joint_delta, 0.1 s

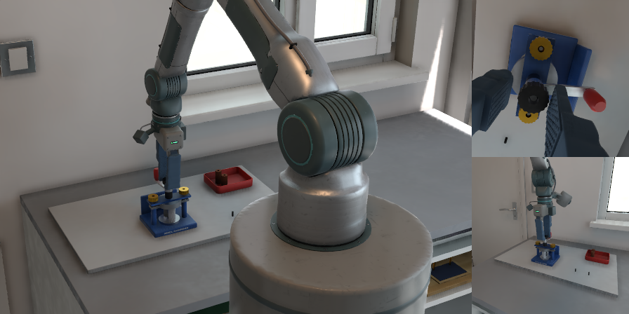R joints -4 53 97 -2 25 101, 624 39 139, 9 -1 -100, 99 -8 9, 37. Torso joints 370. Base. Camera -915 680 977, 80 -43 -43, -47 -88 1

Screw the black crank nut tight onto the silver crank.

R505500500570502148500 B500500500
